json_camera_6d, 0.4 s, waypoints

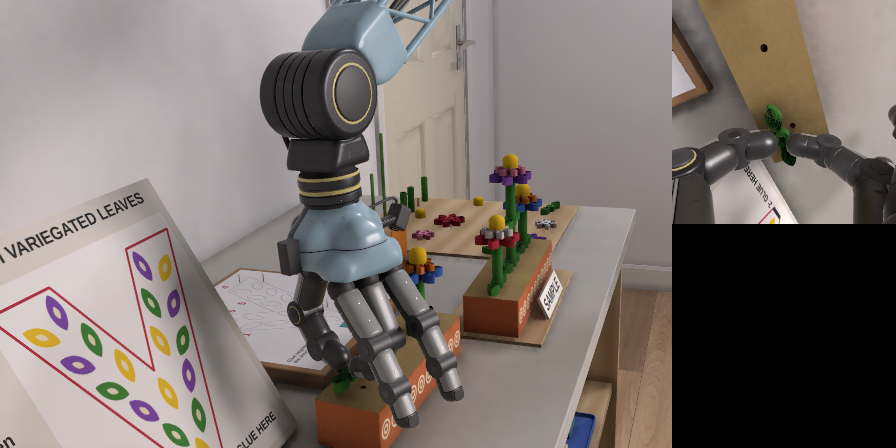R 16 147 798, 11 96 25, 65 12 -75, 7, tips 0 -18 158, 30 106 170, 0 12 160, -30 106 171. Camera 442, -7 -95 -29
{"arm": {"position": [0.016, 0.147, 0.798], "rotation": [0.754, -0.249, 0.608, 0.648, 0.121, -0.752], "gripper": 0.007, "thumb": [0.000, -0.018, 0.158], "index": [0.030, 0.106, 0.170], "middle": [0.000, 0.012, 0.160], "ring": [-0.030, 0.106, 0.171]}}

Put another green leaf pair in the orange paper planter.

{"arm": {"position": [0.028, 0.157, 0.795], "rotation": [0.746, -0.250, 0.617, 0.655, 0.112, -0.747], "gripper": 0.000, "thumb": [0.000, -0.016, 0.157], "index": [0.030, 0.105, 0.170], "middle": [0.000, 0.007, 0.158], "ring": [-0.030, 0.106, 0.171]}}
